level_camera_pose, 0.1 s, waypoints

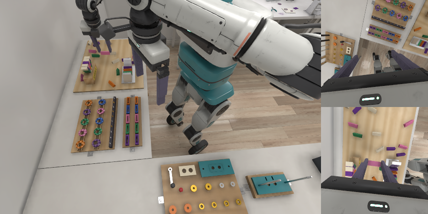R -303 535 749, -2 98 19, 100 1 6, 49. L -27 364 329, 0 100 0, -52 0 86, 128. Base. Camera 1532, 2 83 56, 100 -2 0
R424634437498598519600501506049 L493591332500600500448500586128 B500500500

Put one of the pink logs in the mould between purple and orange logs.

R445638426496588547600500508045
